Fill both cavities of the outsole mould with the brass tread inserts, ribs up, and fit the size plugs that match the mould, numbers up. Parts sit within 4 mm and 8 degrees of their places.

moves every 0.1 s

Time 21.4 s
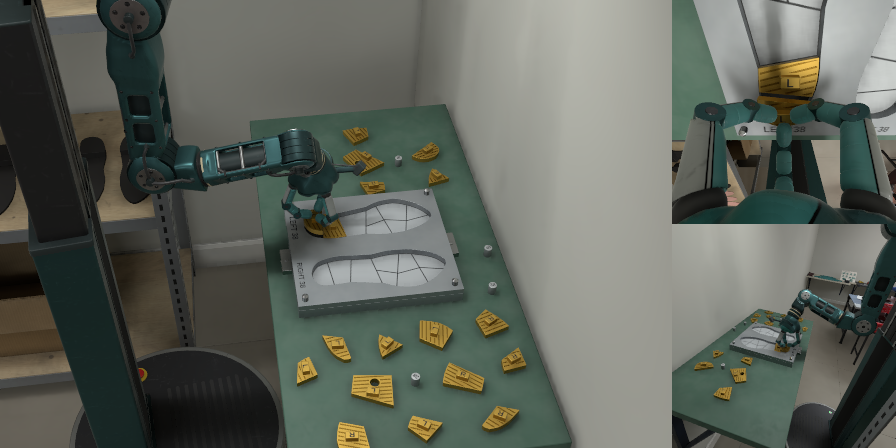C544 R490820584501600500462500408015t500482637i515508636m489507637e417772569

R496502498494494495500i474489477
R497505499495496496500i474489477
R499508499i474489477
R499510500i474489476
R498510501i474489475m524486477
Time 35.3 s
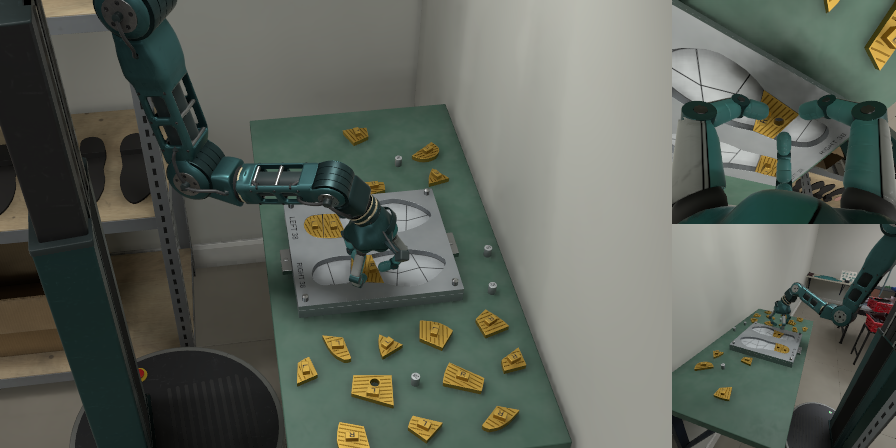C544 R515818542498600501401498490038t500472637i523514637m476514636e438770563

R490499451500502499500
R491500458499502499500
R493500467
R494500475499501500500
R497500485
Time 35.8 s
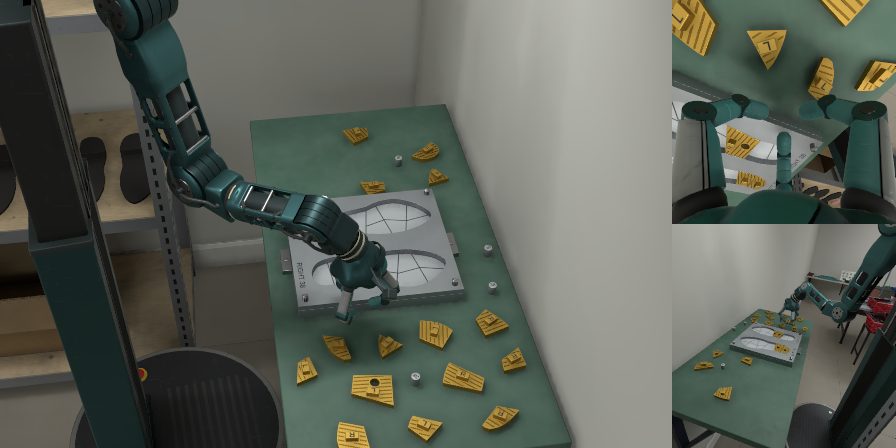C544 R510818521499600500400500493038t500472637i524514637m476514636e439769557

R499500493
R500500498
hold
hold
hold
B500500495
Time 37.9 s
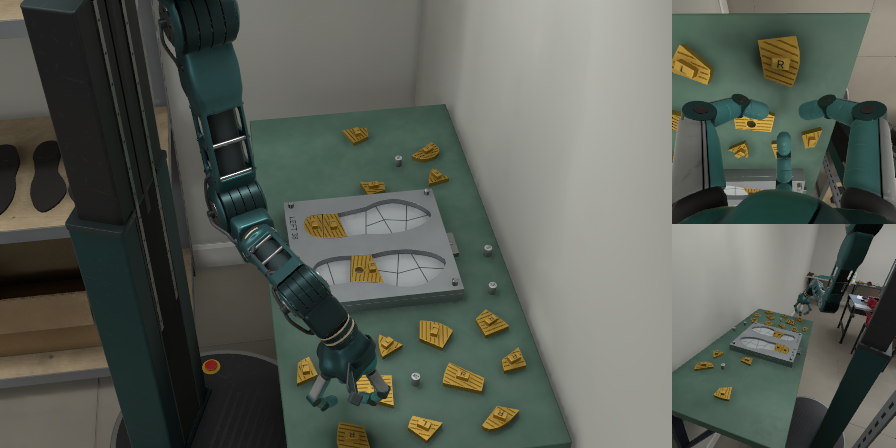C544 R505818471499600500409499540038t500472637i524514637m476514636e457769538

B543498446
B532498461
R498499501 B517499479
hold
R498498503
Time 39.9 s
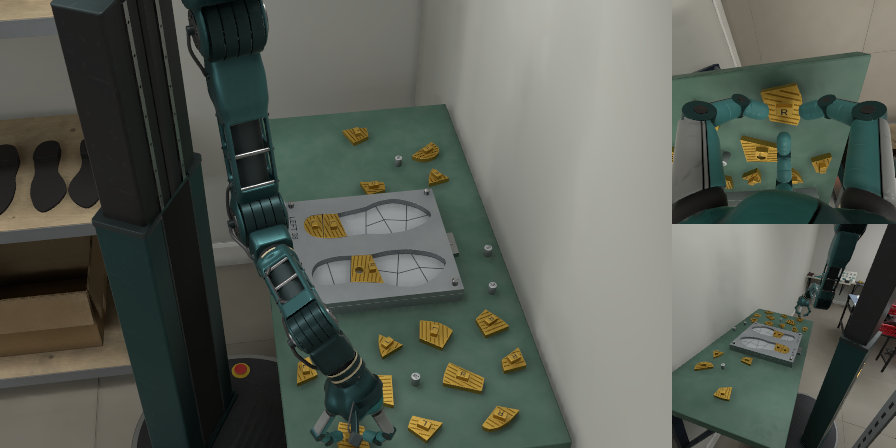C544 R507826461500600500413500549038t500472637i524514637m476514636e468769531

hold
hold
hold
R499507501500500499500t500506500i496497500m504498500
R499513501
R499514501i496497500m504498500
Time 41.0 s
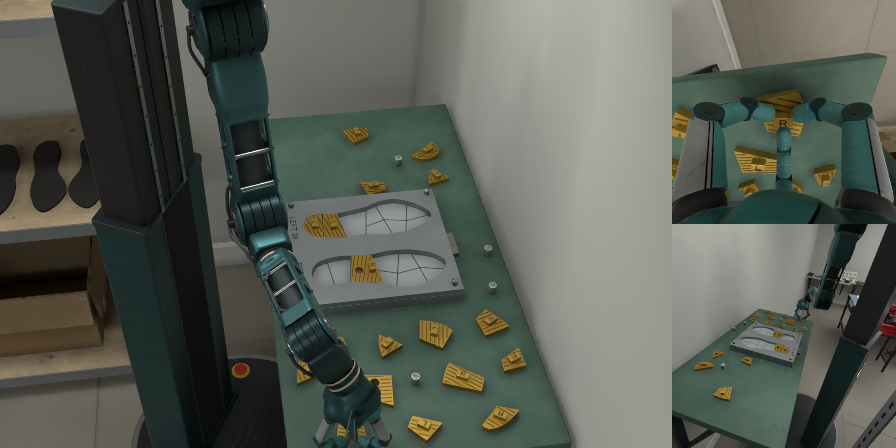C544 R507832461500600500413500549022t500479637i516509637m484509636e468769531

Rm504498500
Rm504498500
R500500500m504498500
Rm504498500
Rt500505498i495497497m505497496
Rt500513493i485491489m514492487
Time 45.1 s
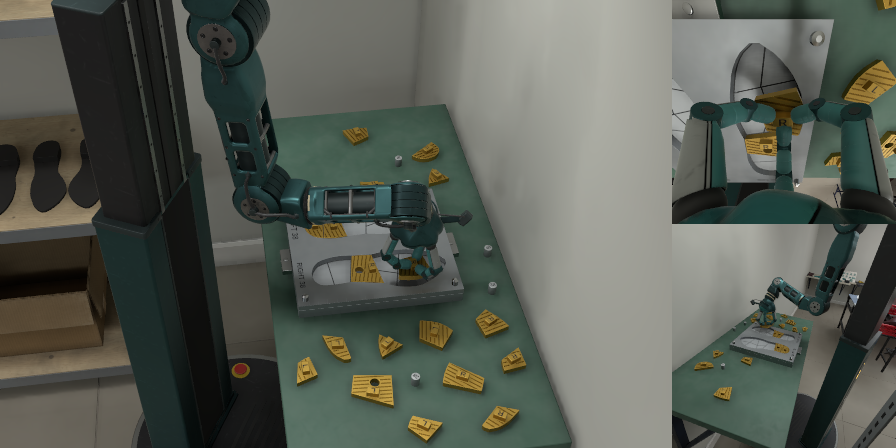C544 R538820548499600500462500407016t500480636i515509636m490506636e468771549

R498506500499501500500i475488476m523488478
R498507500499501500500i475488476m523488477
R499506500i475488476m523489477
R500506500i475488476m523489477
R500506500i475488476m523489478
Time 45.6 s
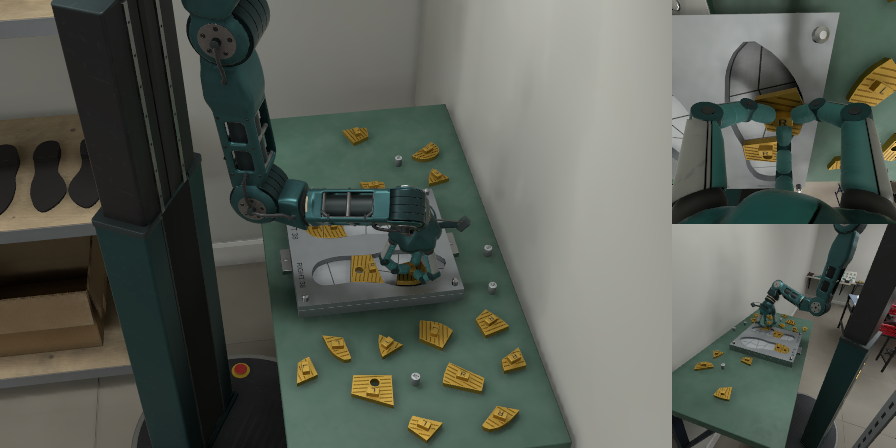C544 R537824548499600499461499408016t500480636i515509636m490506636e467771549

R500505500i475488476m523489478
R500504500i475488476m523489478
R500503499i475488476m523489478
R500502499i475488476m523489478
Ri474488476m523489478
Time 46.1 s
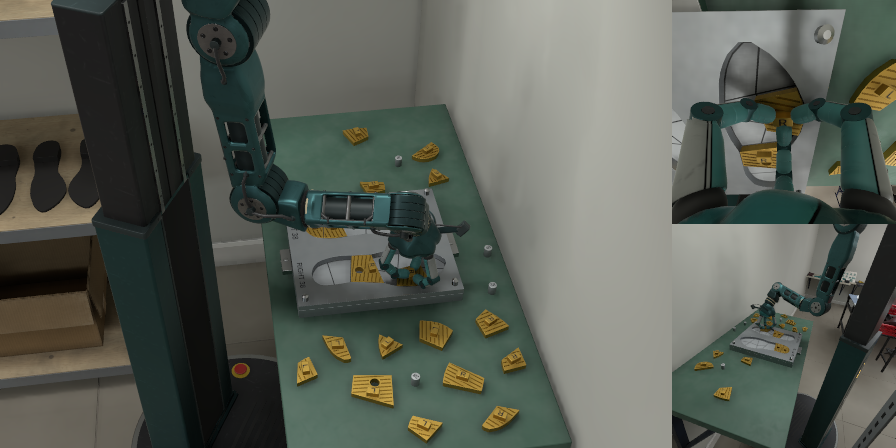C544 R537826548499600499461499408016t500480636i515509636m490506636e467771549

Ri474488476m523489478
R500499500i474488476m523489478
Ri474488476m523489478
Ri474488476m523489478
Ri474488476m523489478
R500500500t500515490i479491483m518491484
Rt500505497i492496495m507497495
R500501500t500499500i500500501m500500501
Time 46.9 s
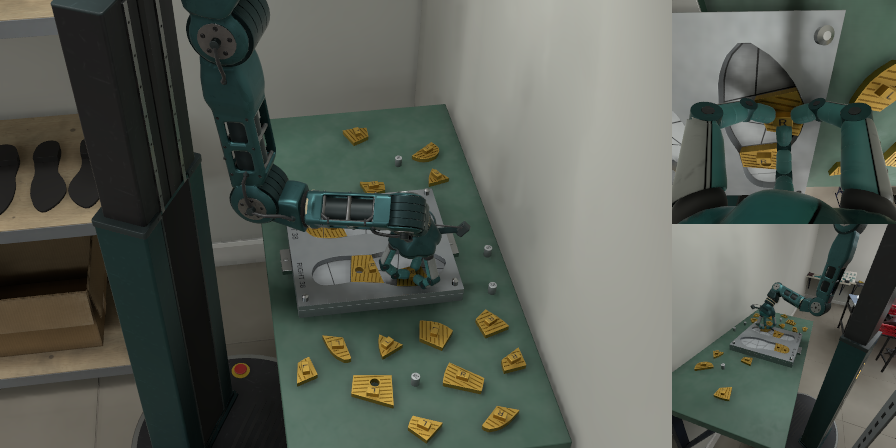C544 R537827548499600499461499408017t500479636i516509636m490506636e467771549

Rt500499500i501501500m499501500
Rt500498500i502501500m498501500
R500500500t500498500i502501500m498501500
R500499500t500495500i505503500m494504500
R500495500t500492500i508504500m488507500
R500492499t500495500i505503500
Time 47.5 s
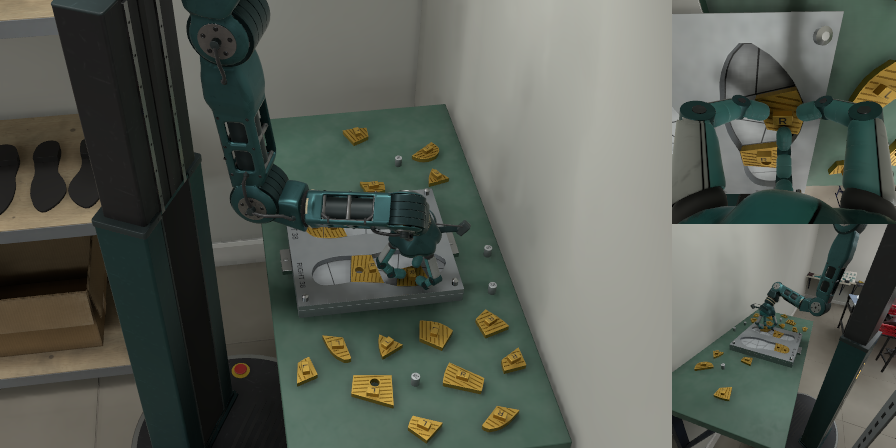C544 R537825548499600499461499408034t500472636i522513636m481511636e467771549

R500488498t500499500
R502485495500502500500
R505486486500507500500
R509489475500512500500
R513494463500516500500
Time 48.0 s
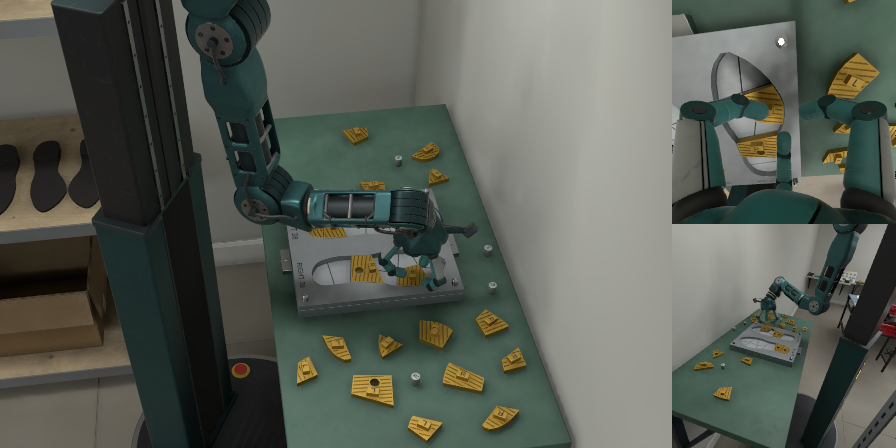C544 R540819540500600499450499414038t500472636i523514637m476514637e469771548

R515498455500519499500
R514501456500518499500
R512503462500515500500
R510507471500511500500
R507511479500508500500
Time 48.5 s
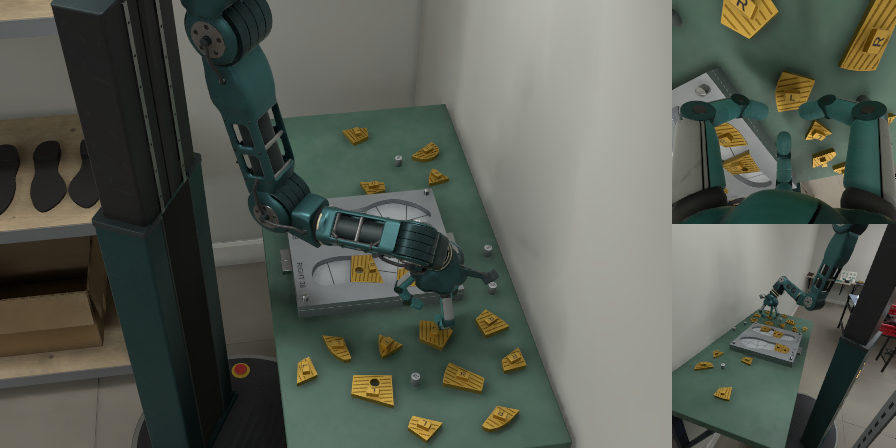C544 R546821520500600501428501430038t500472636i523514637m476514637e476770542

R504514488499505500500
R502514494
R501509498
R501504499
R500502500
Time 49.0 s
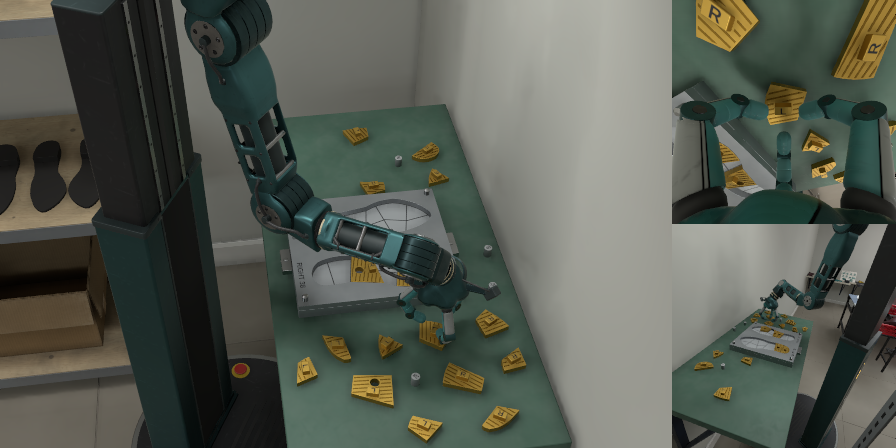C544 R547826518500600500426500433038t500472636i523514637m476514637e477769540

hold
hold
hold
R500507501t500506501i496497500m505497500
R500514501
R500514500t500505500i496497500
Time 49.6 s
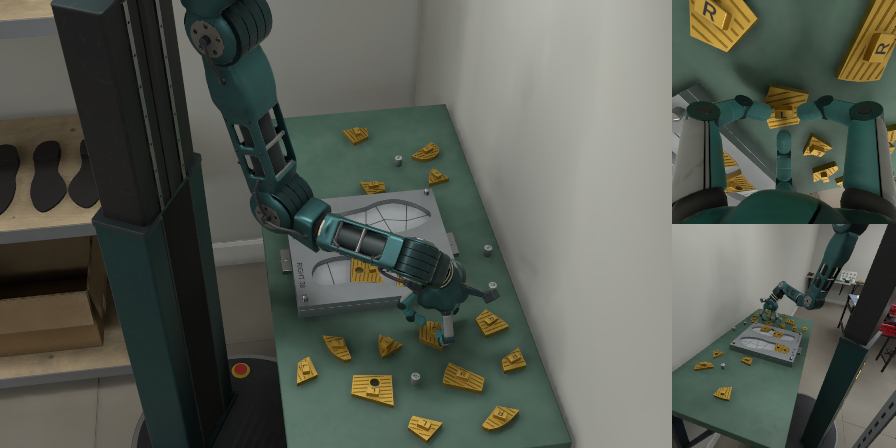C544 R546829518500600500426500433031t500477637i521512637m480512637e477769540

R500510500t500503500i495497500m505497500
R500506500t500503500m505497500
R500504500t500503500i495497500m505497500
Rt500504500i500500499m505497500
Rt500499500m505497500
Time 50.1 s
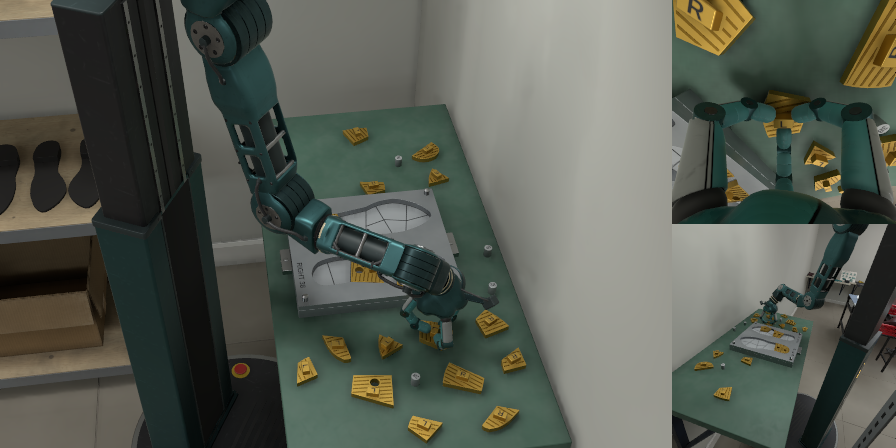C544 R547832518500600500426500433019t500481637i516509637m486508637e478769540

Rm505497499
Rt500504497i493496497m505497496
Rt500513492i484490489m513493488
Rt500516490i480488485m517490484
hold
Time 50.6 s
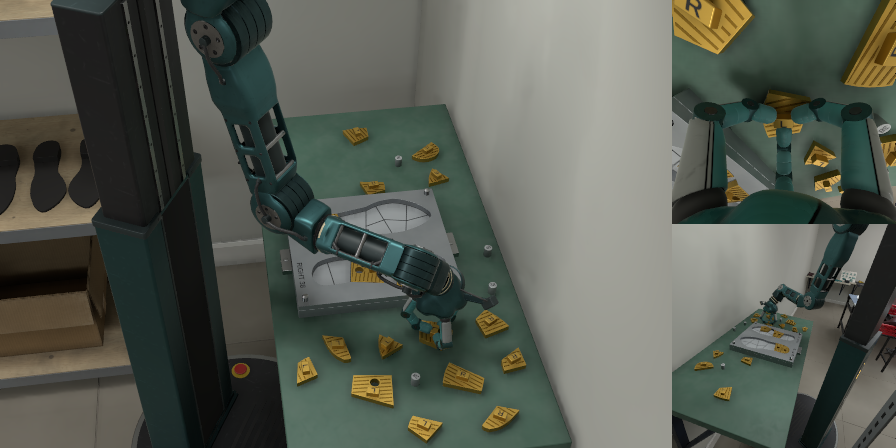C544 R547832518500600500426500433016t500482636i516509636m489506636e477769540

hold
R500487500t500515490i481488485m517490484
R500474501t500515489i480488484m518490483
R499466507t500517487i478487480m520488480
R496464517500498500500t500518487i477486479m521488479
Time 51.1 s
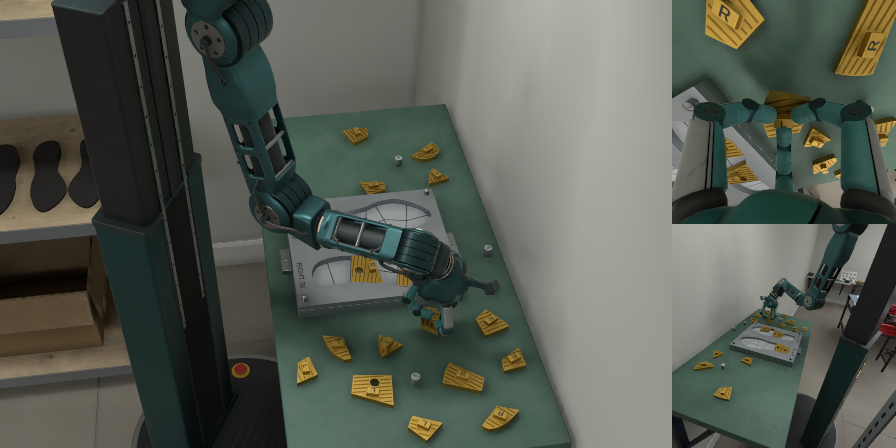C544 R546822520500600500426500432016t500482636i516509636m489506636e477769541

R492471534500496500500t500520485i475485477m523487476
R488483550501494500500i475485477
R485493563501492500500i475485477
R484497571500490500500
R483499574500488500500
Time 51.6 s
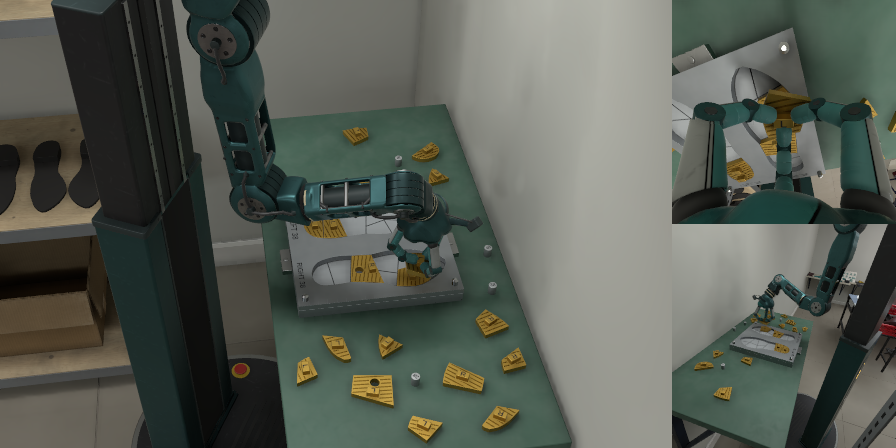C544 R540815550500600499437500422016t500482636i516509636m489506636e467771549

R484500573501486500500
R484500571501486500500
R485500568501487500500
R487501561501489500500
R489503551501491500500i476484476
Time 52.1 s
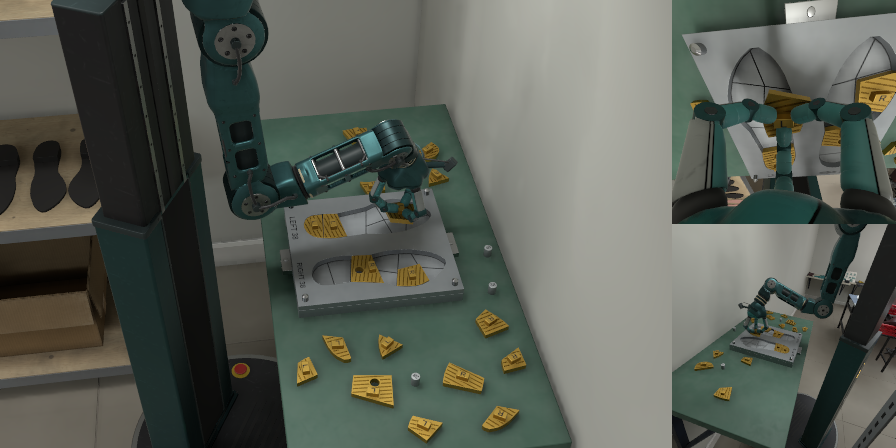C544 R533816586500600499456499410016t500482636i516509636m489506636e463772552

R491505540501494500500i476484476
R494506529501496500500i476484476
R497506518502497500500i476484476
R499505508i476484476
R500504502i476484476
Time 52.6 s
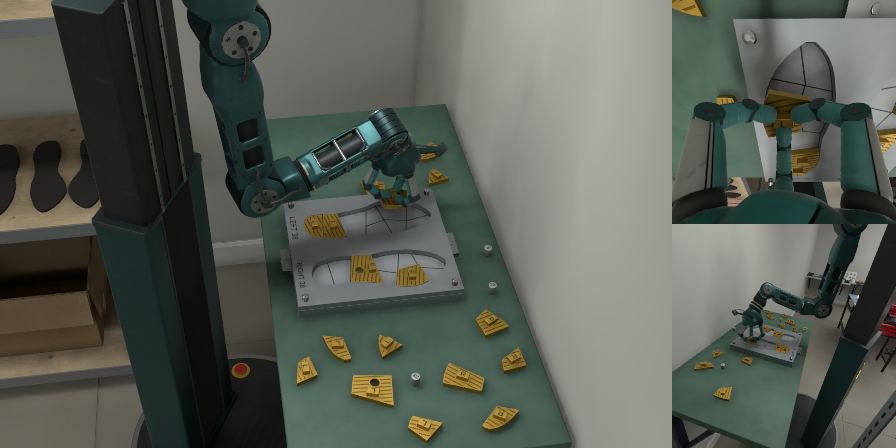C544 R531819597500600500462500408016t500482636i516509636m489506636e465771553

R500502501500500500500i476484476
R500501500i476484476
Ri476484476
Ri476484476
Ri476484476
Ri476484476
R500499500i476484476
Ri476484476
Ri476484476
R500500500i476484476
R500506500i476484476
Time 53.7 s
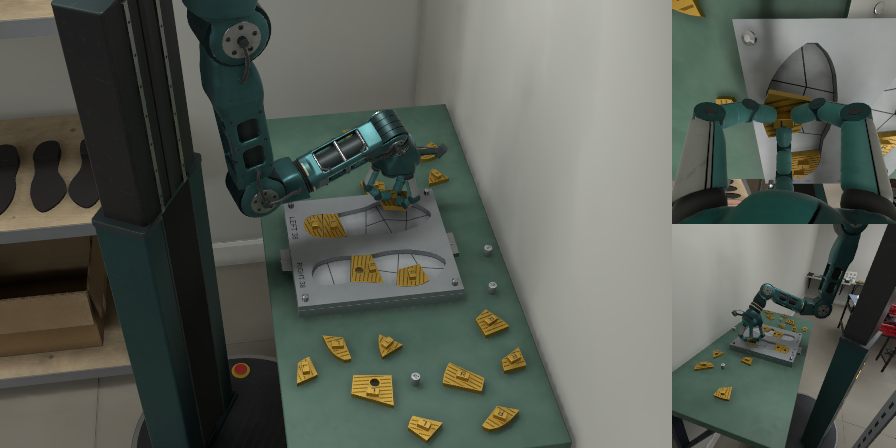C544 R531820597500600500462500408016t500482636i516509636m489506636e465771553

R500512499499500500500i476484476
R500511499i476484476
R500507500i476484476
R500505500i476483476
R500505500i476483476
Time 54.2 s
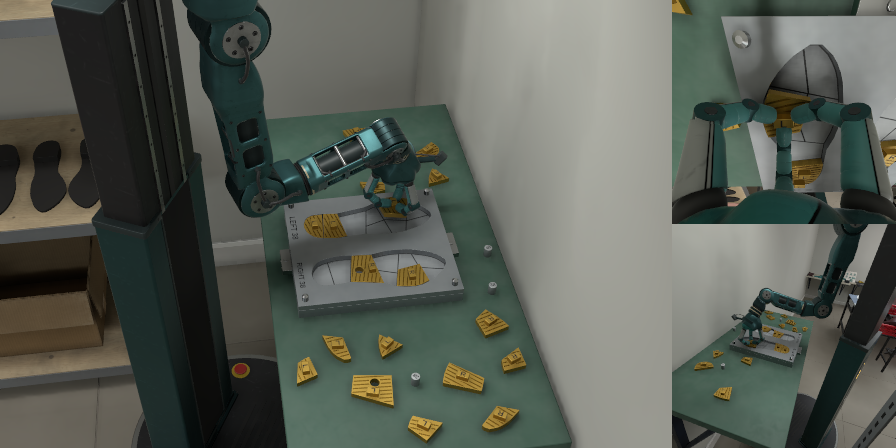C544 R531825597500600499462499408016t500482636i516509636m489506636e465771553

R500503500i476483476
R500501501i476483476
R500500501i476483476
R500500501i476483476
Ri476483476
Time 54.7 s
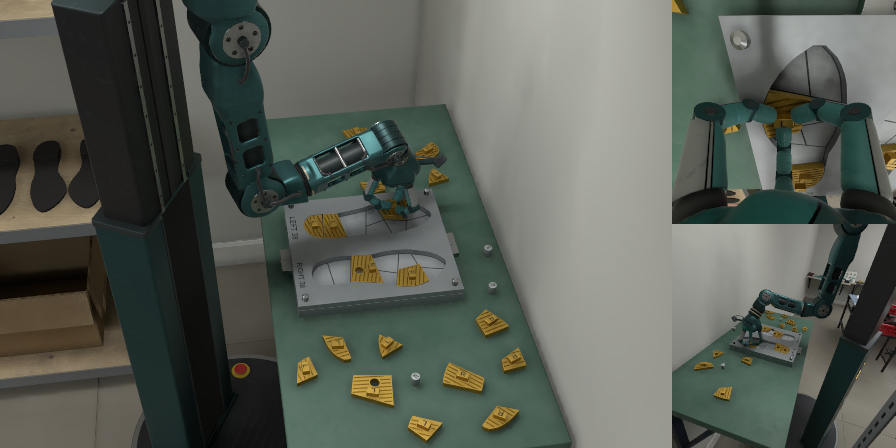C544 R531827597500600499462499408016t500482636i516509636m489506636e465771553

Ri476483476
Ri476483476
Ri476483476
R500500500t500515489i481486483m518489483
Rt500505497i493495495m507496495
R499501499t500499500i500500501m500500501
Rt500499500i501501500m499501500
Rt500498500i502501500m498501500
R500500500t500498500m498501500
R500499500t500495500i504503500m493504500
